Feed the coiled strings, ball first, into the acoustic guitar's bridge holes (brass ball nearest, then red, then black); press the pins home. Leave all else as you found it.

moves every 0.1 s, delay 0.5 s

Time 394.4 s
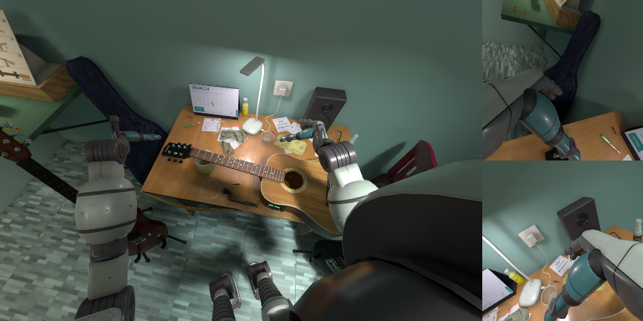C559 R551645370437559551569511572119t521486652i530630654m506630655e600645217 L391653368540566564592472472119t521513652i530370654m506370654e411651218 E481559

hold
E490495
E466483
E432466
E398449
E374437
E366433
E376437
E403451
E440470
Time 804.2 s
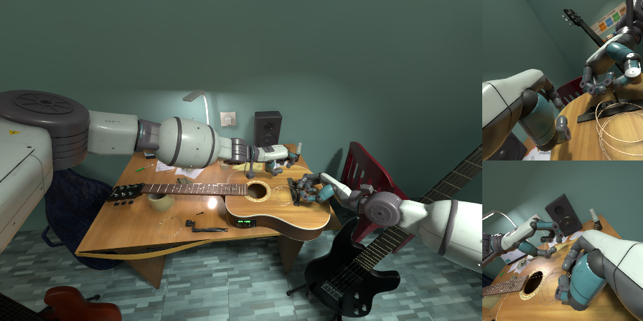C540 R550631356410543507510504599004t524541633i527576635m509554593e666569244 L542629384547587517419550469007t524461633i527422635m509445593e408543319 E494540

Rt500504500
Rt500504500i500495500
Ri500495500
Rt500503500i500495500
Rt500503500i500496500
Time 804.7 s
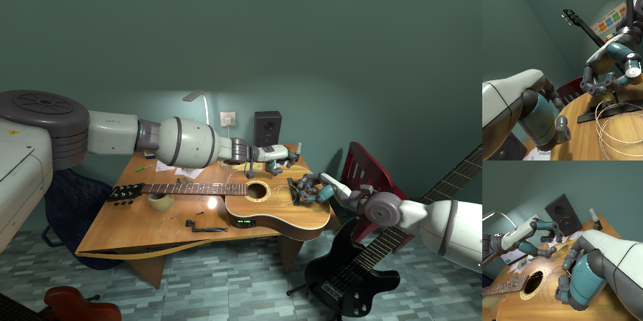C540 R550630356410543507510504599003t524542633i527575635m509554593e665569244 L542629384547587518419550469007t524461633i527422635m509445593e408543319 E494540

Rt500504500i500497500
Rt500499500i500499500
Rt501504498i501494497m500500498
Rt501502499i501497498m500499496
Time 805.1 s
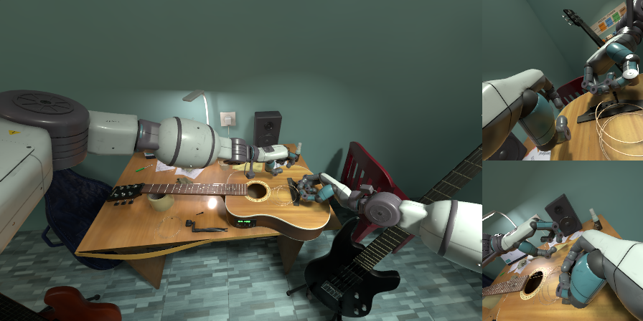C540 R550630356410543507510504599000t524547633i527569636m509554593e665569244 L542629384547587518419550469007t524461633i527422635m509445593e408543319 E494540

Rt502509496i502491495
Rt501505497i501495497m500500496
R501500500t500501499i500498499m500500496
R503500500i500499499m500500496e500502497
R505500499m500500496e500506493
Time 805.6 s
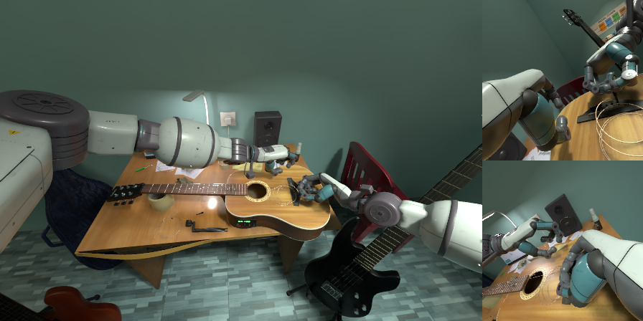C540 R550631356410543507510504599000t524549633i528565635m509554592e665569244 L542629384547587518419550469007t524461633i527422635m509445593e408543319 E494540

R505502498t500501499m500501498e500508491
R504503498e500507493
R502503500m500500501e499506497
R499504501e499505500
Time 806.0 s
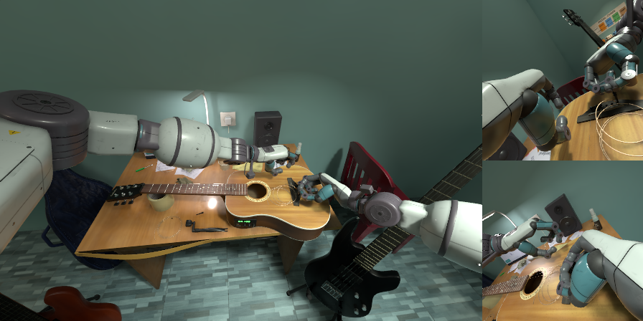C540 R550630356410543507510504599000t524549633i528565635m509554587e665568244 L542629384547587518419550469007t524461633i527422635m509445593e408543319 E494540

R498503502
R498504501
R498505500t501507497i501494497m500500501
R498505500t502514493i502488493m500500499
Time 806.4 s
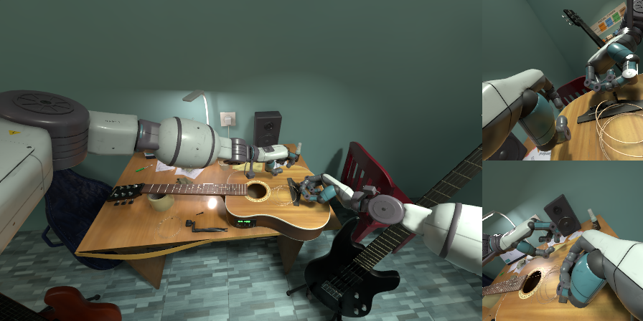C540 R552631356410543507510504599000t524548633i528565635m509555584e665571241 L542629384547587518419550469007t524461633i527422635m509445593e408543319 E494540

R499505500t504519489i504483489m500501497
Rt503519489i503483489m500500496
Rm500500496
Rt504519490i503484490m500501497
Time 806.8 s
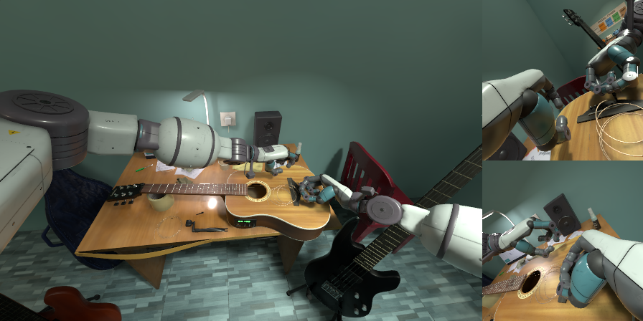C540 R551632356410543507510504599000t524548632i528565635m509554585e665572241 L542629384547587518419550469007t524461633i527422635m509445593e408543319 E494540

hold
Rm500501498
hold
R499504501
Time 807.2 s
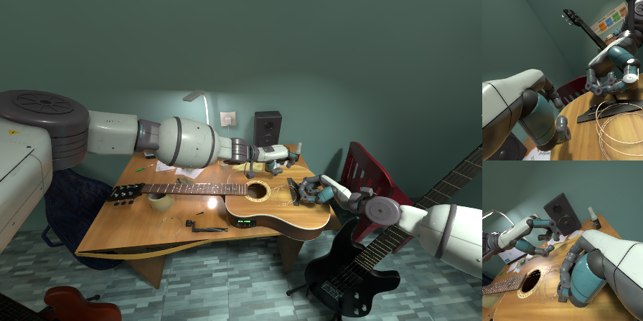C540 R551633356410543507510504599000t523549632i529563634m509555582e665573242 L542629384547587518419550469007t524461633i527422635m509445593e408543319 E494540

R498506501
R498507500
R499506499
Rt504517491i503485491
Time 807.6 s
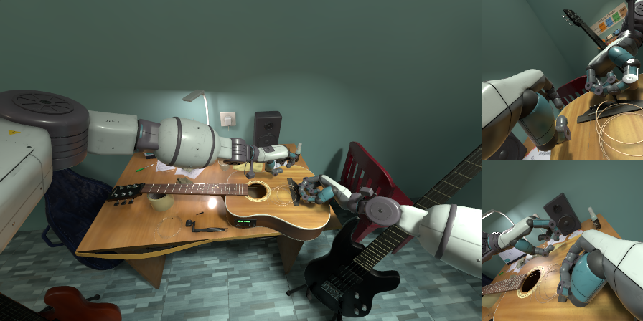C540 R551633356410543507510504599000t524550632i529563634m509556579e665573242 L542629384547587518419550469007t524461633i527422635m509445593e408543319 E494540

Rt503514492i502487492m500500501
Rt503512494i502490494m500500502
Rt502509496i501492496m500499503
Rt502507497i501495497m500499504
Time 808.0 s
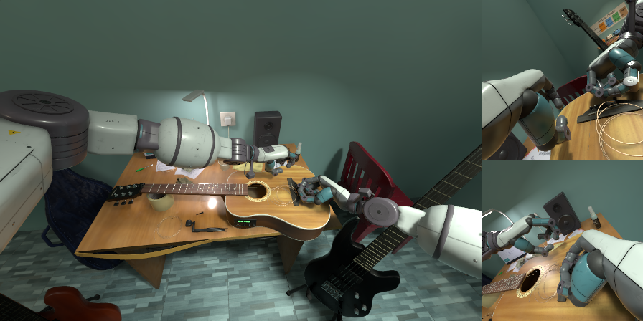C540 R550634356410543507510504599000t524550632i529563634m509556578e665573243 L542629384547587518419550469007t524461633i527422635m509445593e408543319 E494540

Rt501504499i500497499m500499504
Rt501503499i500498499m500500505
Rm500500504
R500504500t502505498
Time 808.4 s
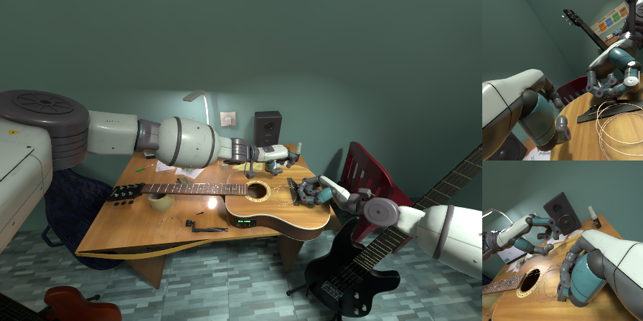C540 R550634356410543507510504599000t523550632i528563634m509556580e665573243 L542629384547587518419550469007t524461633i527422635m509445593e408543319 E494540

Ri501497499
Rt502506497i501496498
Rt502507497
Ri501495498
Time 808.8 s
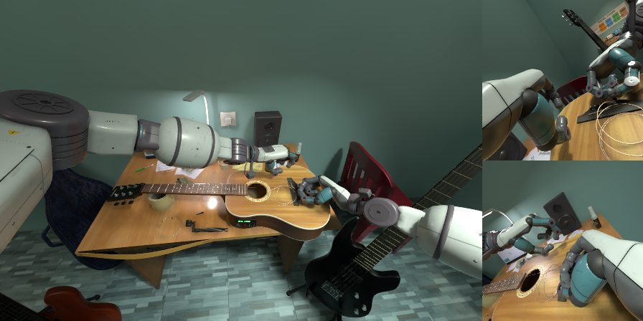C540 R550634356410543507510504599000t523549633i528564634m509555585e665573243 L542629384547587518419550469007t524461633i527422635m509445593e408543319 E494540

Rt502507497m500500499
Rm500500497
Rt501501499i499500500m500500496
Ri499501500
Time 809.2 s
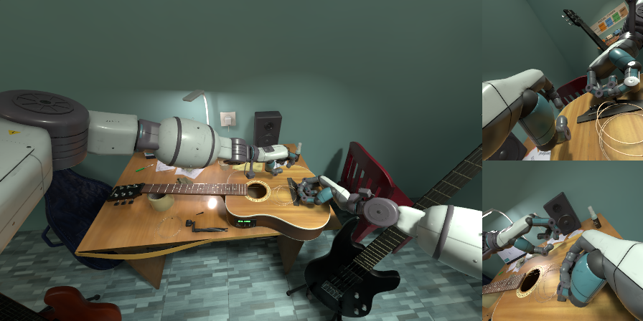C540 R550634356410543507510504599000t523549633i529564634m509555587e665574243 L542629384547587518419550469007t524461633i527422635m509445593e408543319 E494540

Rt501501499m500500499
Rt501501499i500501500m500500501
Rm500500502
hold
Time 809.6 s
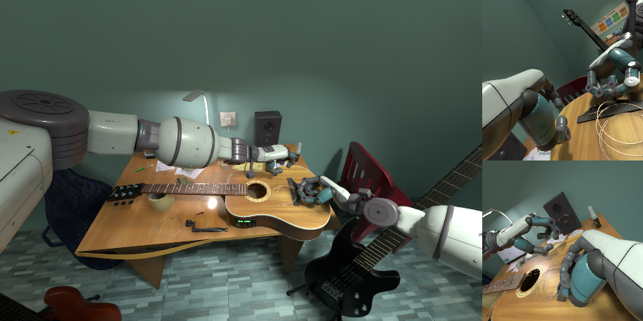C540 R550634356410543507510504599000t523549633i529563634m509555585e665574243 L542629384547587518419550469007t524461633i527422635m509445593e408543319 E494540

Ri500501501
hold
hold
hold
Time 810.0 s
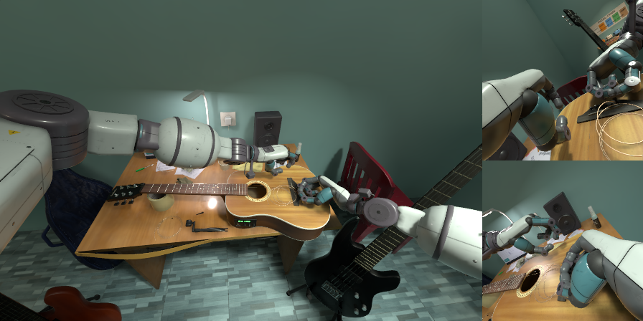C540 R550634356410543507510504599000t523548633i528564634m509555583e665574243 L542629384547587518419550469007t524461633i527422635m509445593e408543319 E494540

hold
hold
hold
hold
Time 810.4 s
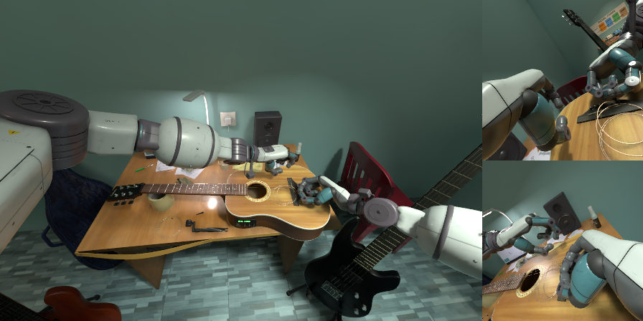C540 R550634356410543507510504599000t524548632i529564634m509555585e665574243 L542629384547587518419550469007t524461633i527422635m509445593e408543319 E494540

R500504500t500501500i500502501
R500506500
R500507500
R500508500
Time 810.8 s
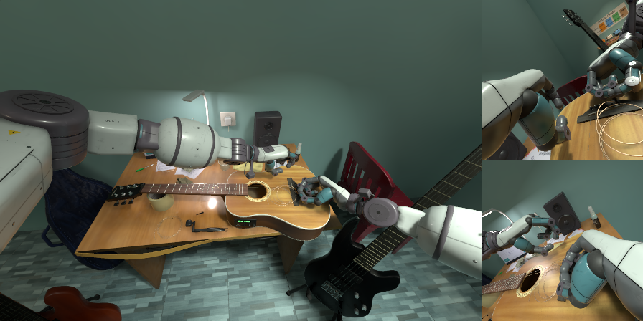C540 R550634356410543507510504599000t524548632i529564634m509555585e665574243 L542629384547587518419550469007t524461633i527422635m509445593e408543319 E494540

hold
hold
R500504500
R500501500
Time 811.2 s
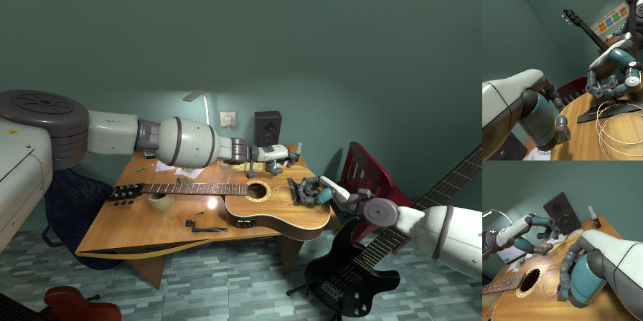C540 R550634356410543507510504599000t523548633i529564634m509555585e665574243 L542629384547587518419550469007t524461633i527422635m509445593e408543319 E494540

R500498501t501500499
R500494501
R499491500e502487505
R499490499t501508496i501494496m500500501e503484505
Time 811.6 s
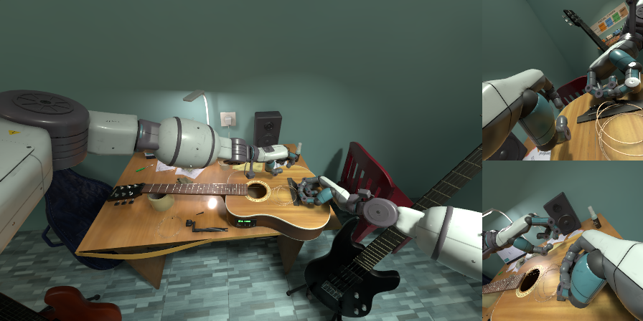C540 R550635357410543507510503599000t523548633i529564633m509555585e664575243 L542629384547587518419550469007t524461633i527422635m509445593e408543319 E494540

Rt502515493i502487492m500500499
R500498500t503518490i503484489m500500497
Rt502512494i502489493m500500496
Rt502507496i503493496m500500496
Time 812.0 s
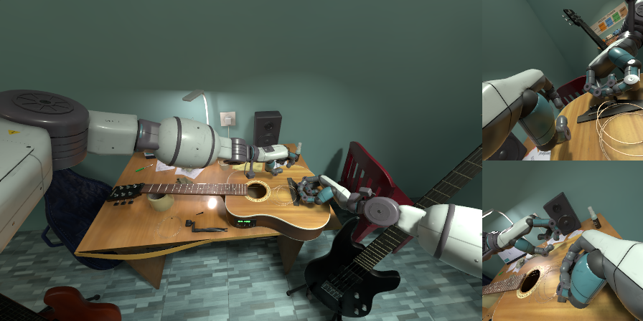C540 R550633356410543507510504599000t524548632i529566635m509555585e665573243 L542629384547587518419550469007t524461633i527422635m509445593e408543319 E494540

Rt501502498i502497498m500500496
R500502500t501498500i501501500
R500506501t500496501i498504501m500501497
R501508502m500501501
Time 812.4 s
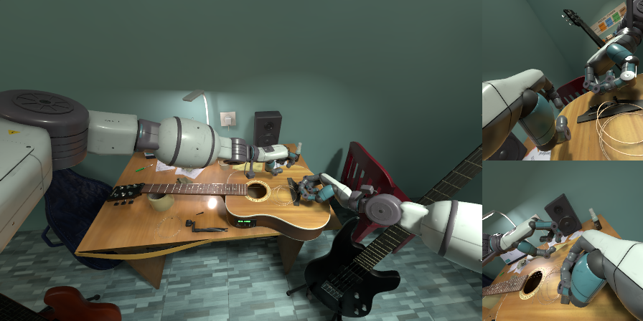C540 R550631356410543507510504599000t523551631i528564633m509555583e666569244 L542629384547587518419550469007t524461633i527422635m509445593e408543319 E494540

R501507502m500500504
R501506501t501506497i501493497m500499506
R500506500t502514493i502486492m500499504
R500506499t499498502i498502502m500499511
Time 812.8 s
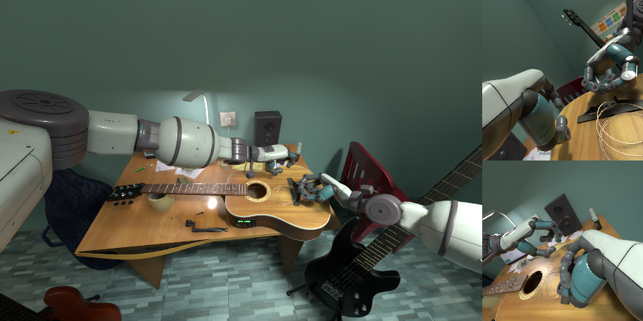C540 R550631356410543507510504599000t524549631i530565634m509555579e665569244 L542629384547587518419550469007t524461633i527422635m509445593e408543319 E494540

R501507500t498498503i499504503
R500508501t498497503i500504503
R500510500t498499502
R499510500t497500501i500501501
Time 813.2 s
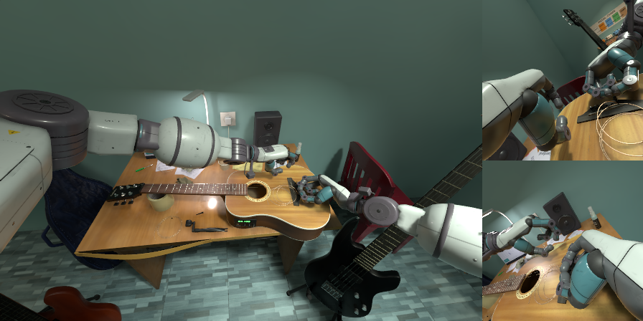C540 R550634357410543507510504599000t525549631i530565633m509555583e665573243 L542629384547587518419550469007t524461633i527422635m509445593e408543319 E494540

Rt497501501i500500501
R499506500
Rt497501501i499502501
Rt497502501
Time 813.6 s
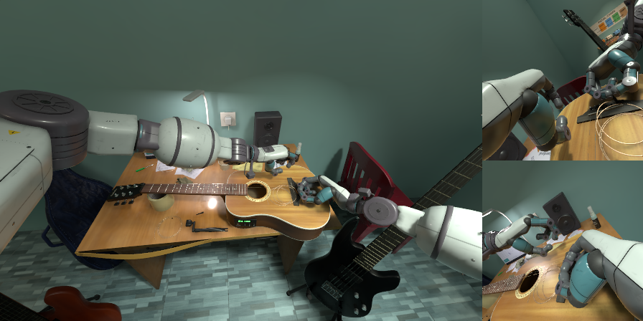C540 R551634357410543507510504599000t527548632i528567635m509554593e664575242 L542629384547587518419550469007t524461633i527422635m509445593e408543319 E494540

Rt498500500i500498499
Rt499507496i502491495m500500497
Rt500514492i503484491m500499496
Rt501517490i503483489
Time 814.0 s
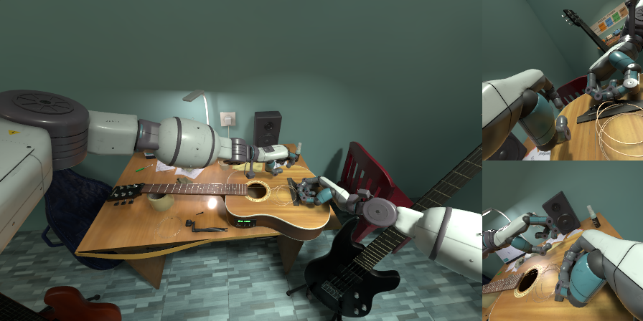C540 R551636357410543507510504599000t527549632i528567635m509554593e664577242 L542629384547587518419550469007t524461633i527422635m509445593e408543319 E494540

R500501501t500516491m500500496
R500496501m500500496
R502489500m500500496
R505481500i503484490m500500496
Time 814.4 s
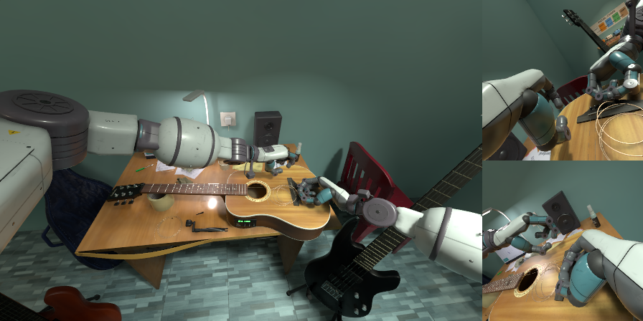C540 R551636357410543507510504599000t527550632i529565634m509554591e664577242 L542629384547587518419550469007t524461633i527422635m509445593e408543319 E494540

R509478498m500500496
R512476498m500500496
R510481499t501516491i503484490m500501497
R505489500m500501498
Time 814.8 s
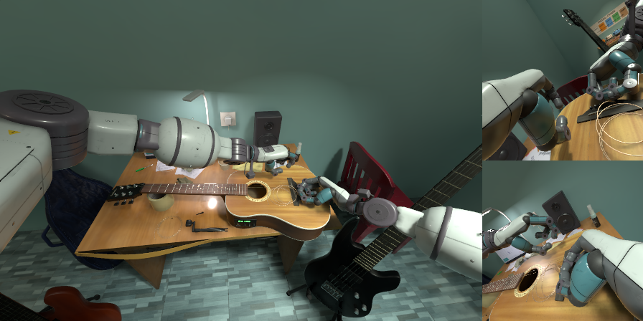C540 R551635357410543507510504599000t526551631i528564634m509553586e664576242 L542629384547587518419550469007t524461633i527422635m509445593e408543319 E494540

Rm500501498
Rt501515492i503485491m500501498
Rt501510494i503489493m500501497
R500500500t500506497i502494496m500501497 L499499499500499500500
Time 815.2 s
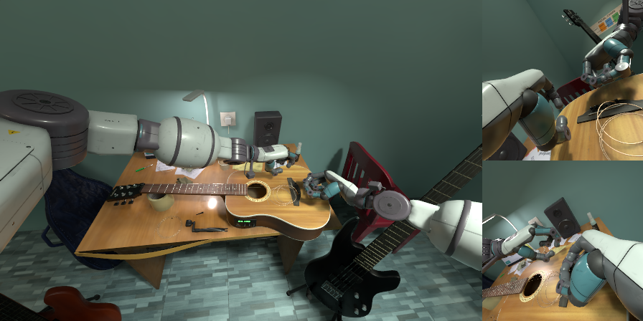C540 R555626356410543507510504599000t526551631i529564634m509553581e666569240 L542629384547587518419550469007t524461633i527422635m509445593e408543319 E494540

Rt499501498i501498498m500501497 L493494495499494501500
Rt499497500i501502500m500501497 L484488490497488501500
Rt499496500i500502500m500500502 L477484486495485501500
Rm500499505 L475483486495484501500
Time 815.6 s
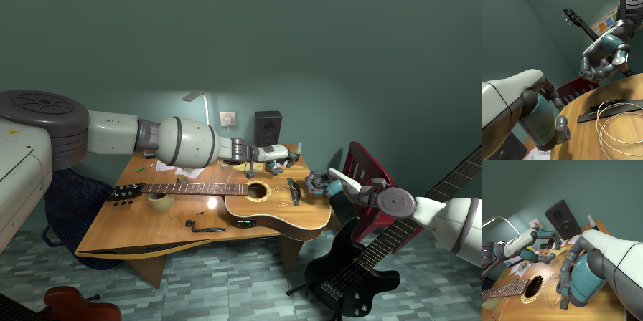C540 R555625356410543507510504599000t525551631i528564634m509555579e667568239 L542629384547587518419550469007t524461633i527422635m509445593e408543319 E494540

Rt500501499i500499499m500499508 L476482486496484502500e467541476
Rt501510496i501491495m500499506 L478484486496483502500e473532479
Rt503517492i503484491m500500502 L479482487496483502500e478522482
Rm500501497 L478484487496484502500e483515486
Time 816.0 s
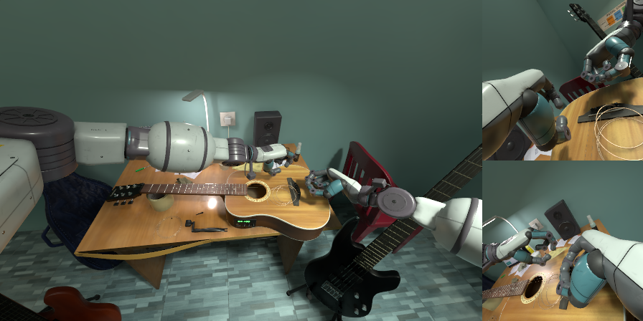C540 R555625356410543507510504599000t525548631i529566634m509556575e666568238 L538626381543588520422548459007t524461633i527422635m509445593e400549316 E494540

Rt502509495i502491495m500500496 L478482487496484502500e485508488
Rt501505497i502495497m500500497 L479485487496484502500e489503492
Rt500501499i500500499m500501497 L487489491497489501500
Rt499496501i496505502m500501497
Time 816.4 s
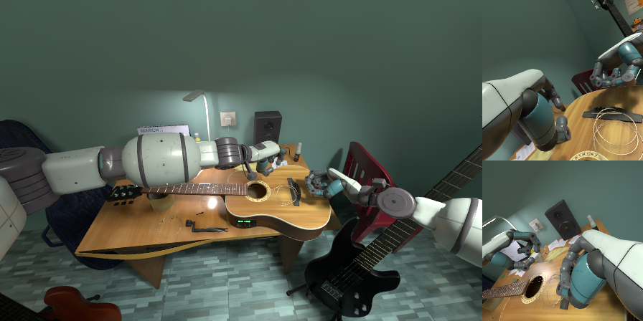C540 R555625356410543507510504599000t524550630i529564633m509555583e667568239 L528618376536590523433543439007t524461633i527422635m509445593e386564306 E494540

Rm500501499
Rm500499503
Rt501505498i501495497m500499506 L500500500
R501500501500500498500t503513493i502487492m500499505 L498497500
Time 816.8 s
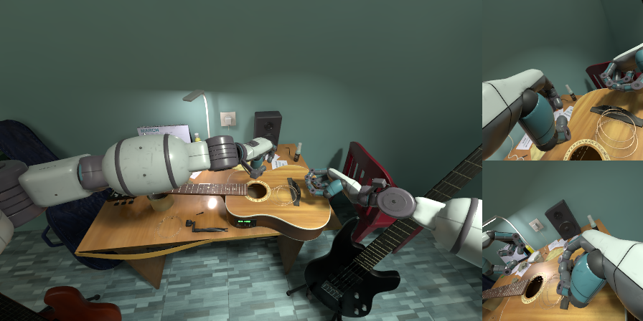C540 R555625356410543507510504599000t524550631i532563633m509555579e667568239 L519612371529592526447538424007t524461633i527422635m509445593e380569301 E494540

R505501503500500495500t503518491i503483490m500500501 L495493501t500498500i500502499m500500499
R510500505500501493500t502514493i503487492m500501497 L493489503500500501500t500499500i500501500m500500501
R512501505500501493500t502509495i503492495m500500496e502480506 L491488504m500501500
R514501505500502492500t501505497i502496497m500500497e502483503 L486490506499500501500t500498499i500502499m500500498
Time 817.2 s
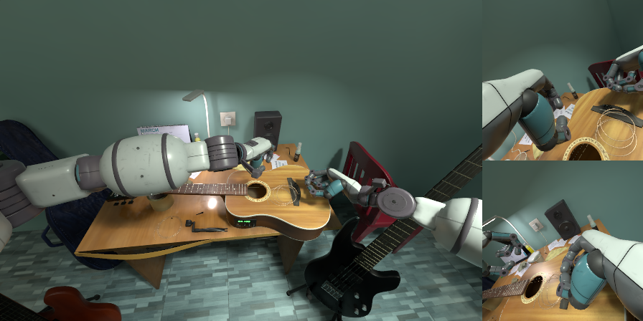C540 R555625356410543507510504599000t523546631i529567635m509556579e667568238 L518611370528592525449537423007t524461633i527422635m509445593e379569301 E494540

R518501508500502488500t501500500i500500499m500501497e502490499 L471500512498500501500t500497499i500503499m500501496
R521502510499503485500t499495502i495506503m500501497e501495498 L456509518498500502500t500501500i499500500m500500499
R523502513500503484500m500501500e501496499 L448514521498500502500t500501501i500500501m500500502
R520502512500503485500m500499504 L447514521498500503500t500501501i500499501
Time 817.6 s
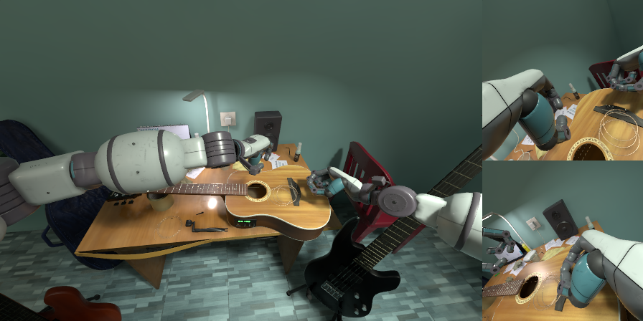C540 R558625357413549507510504599000t524550630i528564633m509556580e667563241 L517608371528593525448537423005t524460633i527423635m509445593e378567301 E494540

R513501507t501504498i501496498m500498507 L448515521498500503500
R505500502t502513494i502488493 L449513521498500503500e481485484
R501500500500500499500t503519490i503482489m500500501 L448514520497499502500t500499500e482482485
Rt503515492i502486491m500501497 L448513521498499503500
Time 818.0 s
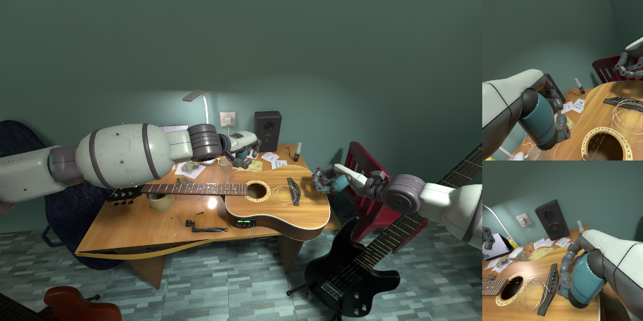C540 R565627361423563510514502599000t524548631i529567634m509557577e668559241 L503609376525594524447534422003t524459632i527425635m509446590e371562297 E494540

Rt502509495i499491495m500500496 L448515521498500503500
Rt503505497i502495497m500500497 L448514521498500503500
Rt502500499i502499499m500501497 L447514521497499503500
Rt501496501i501504502m500501497 L448514521498499503500e493490493
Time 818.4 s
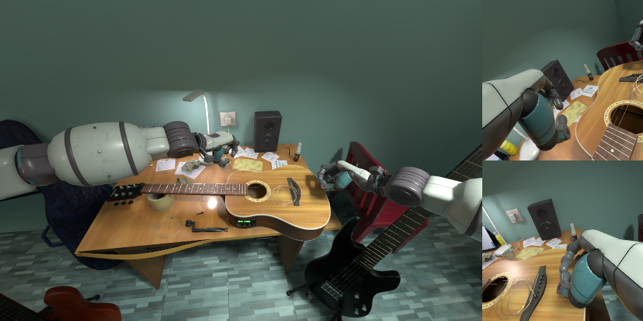C540 R571627364430570511516500599000t524549630i531565633m509555583e668557241 L485615383523595521446530421004t524460633i527424635m509446592e362557289 E494540

Rt500495502i499505502m500501499 L448514521498500503500e495493495
Rm500499503 L448514521498500503500e496498495
Rt501503499i500497498m500499506 L448514521498499503500e497505496
Rt503513494i502488493 L448515521498499503500e499509498
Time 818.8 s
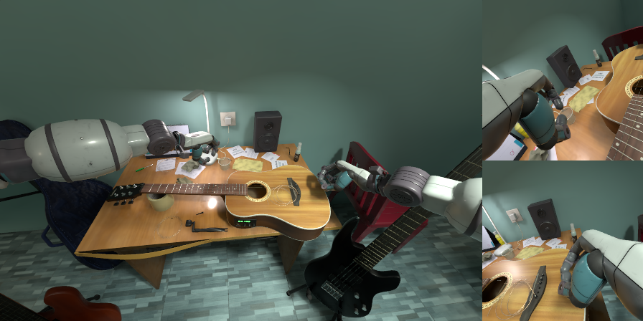C540 R570627364430571511516500599000t522550630i528564633m509555579e668557241 L464620391519596518445526420003t524459633i527424635m509446592e357551285 E494540

Rt504519490i503482489m500500502 L447515521498499503500
R500500500t503515492i501487492m500500498 L448513521498500503500
Rt502509495i498493496m500500496 L448515521498500503500
Rt503505498i502495498 L448515521498499503500e506513505
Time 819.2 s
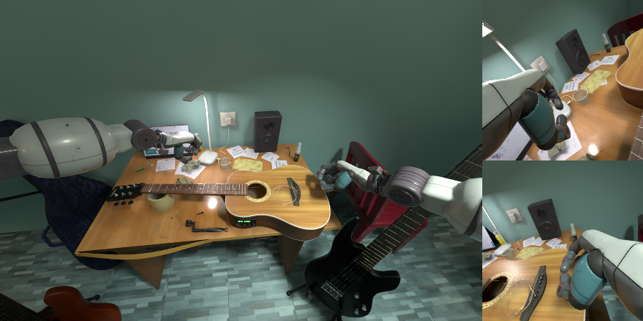C540 R570627364430571511516500599000t523546632i529568635m509556579e668558241 L440627400515598515445521419003t524459633i527424635m509446592e354549282 E494540

Rt502500500i501499500m500501497 L448515521498499504500e508511507
Rt500496501i496504502m500501497 L448514520498499504500e510511509
Rt500495501i497505502m500501499 L449515520498499504500e514514512
Rm500499503 L453515519499499503500e516513514
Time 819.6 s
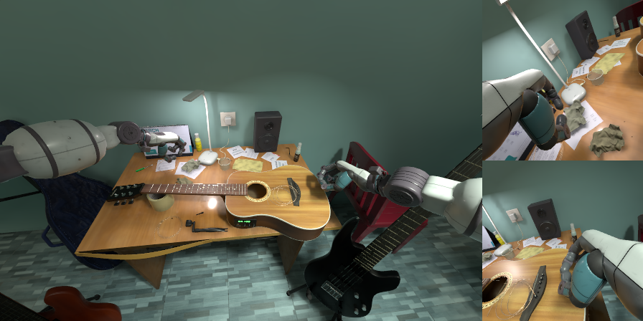C540 R570628364430571511516500599000t522551630i528564633m509555581e668557241 L419632408512599512444516419003t524459633i527424635m509446592e354554281 E494540

Rt501503499i500497499m500499506 L464519514499500502500e516513514
Rt502512495i502488494 L476523509499500502500
Rt503519490i503483489m500500502 L489524505
Rt502515492i500487491m500500498 L496521502
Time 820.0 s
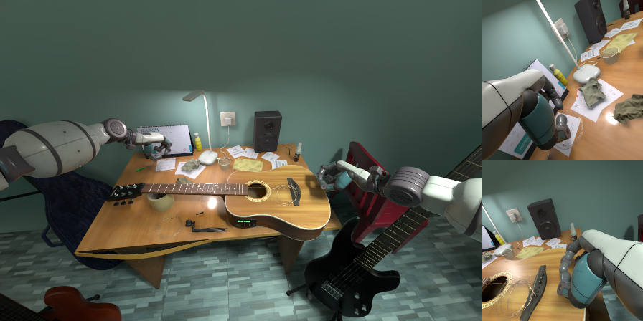C540 R570627363430571511516500599000t523548631i530565634m509556577e668557241 L398638416508599508444511418003t524459633i527424635m509446592e357560284 E494540

Rt502510495i497494496m500500496 L500514500
Rt503505498i501496498 L500505500
Rt503501500i501500500m500501497
Rt501496501i498504502m500501497
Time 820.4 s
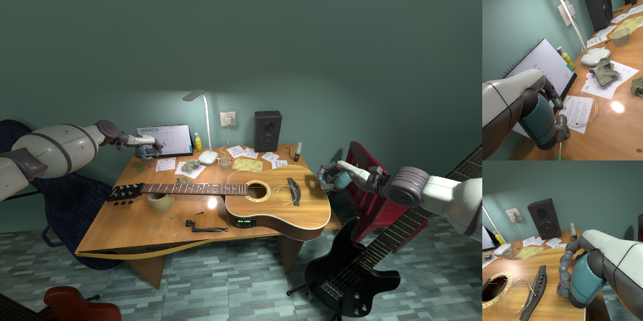C540 R570627363430571511516500599000t524550630i534562633m509555582e668557241 L385646421506600507444509418003t524459633i527424635m509446592e364566289 E494540

Rt500495501i498505502m500501499
Rm500499503 L503507499
Rt501503498i500497498m500499506 L506516497
Rt502512494i501488493 L507522496
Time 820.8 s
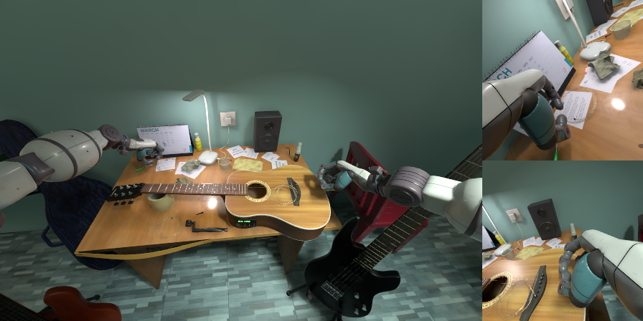C540 R570627363430571511516500599000t523551630i532563633m509555579e668557241 L384650421505600507444509418003t524459633i527424635m509446592e366569290 E494540

Rt504518491i503482489m500500502 L506522497
Ri501487492m500500498 L504518498
Rt502510495i499493496m500500496 L502515499
Rt503505497i502496497 L501508500
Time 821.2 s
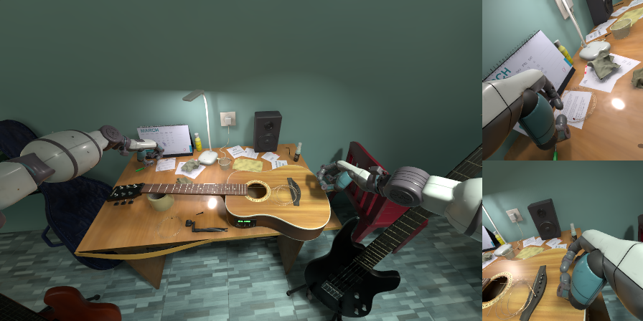C540 R570627364430571511516500599000t523546631i530568635m509556578e668557241 L384651421505600507444509418003t524459633i527424635m509446592e366569290 E494540

Rt502501500i501500500m500501497 L501503500
Rt501496501i497505502m500501497
Rt500495502i498505503m500501499 L500502500
Rm500499503 Lt500501501
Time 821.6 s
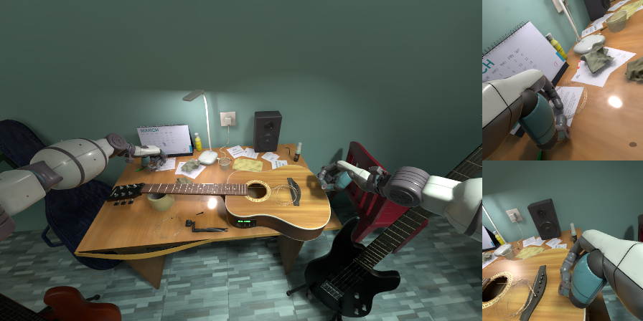C540 R570627363430571511516500599000t522550630i528563633m509555582e668557241 L387659420505600507444508418003t524459633i527424635m509446592e368574290 E494540

Rt501504499i500496498m500499506
Rt502513494i501488493 L500503500
Rt504519490i503482488m500500502 L500504500
Rt503515492i502486491m500500498 L500505500t500502502
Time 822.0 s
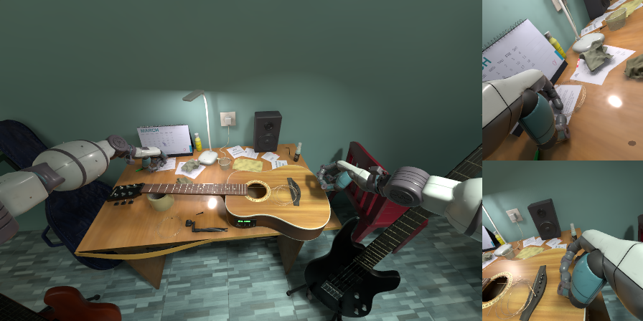C540 R570627364430571511516500599000t523549631i530566634m509556577e668557241 L387661420505600507444509418002t524458633i527424635m509446592e368575290 E494540

Rt502509495i499491495m500500496 Le501498501
Rt503505497i503495497
Rt502500499i502499499m500501497
Rt501496501i501504502m500501497
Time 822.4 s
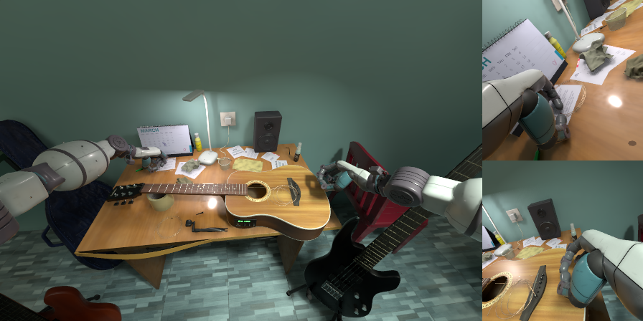C540 R570627364430571511516500599000t524550630i532564633m509555582e668557241 L387661420505600507444508418002t524458632i527424635m509446592e368575290 E494540

Rt500495501i498505502m500501499 L500501500t501503503
Ri499504502m500499503 L500496500
Rt501503499i500497498m500499506 L500494501
Rt502512495i502488493 L500496502t500502501
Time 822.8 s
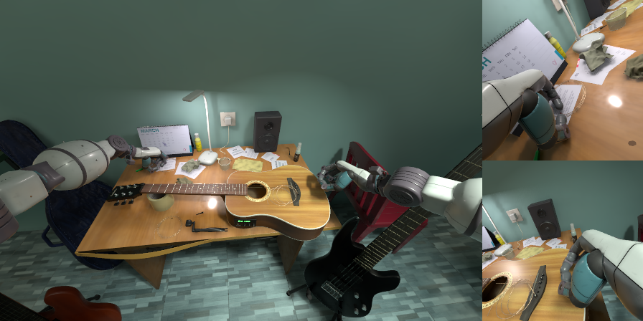C540 R570627364430571511516500599000t523550630i530564633m509555579e668557242 L387662420505600507444508417002t524458632i527424635m509446592e368575291 E494540

Rt504519491i503482489m500500502 L500500502t500499499
Rt503515492i501487492m500500498 L500503501
Rt502510495i498493496m500500496 L500505500t500498498
Rt503505497i502496497 L500506500t499499499
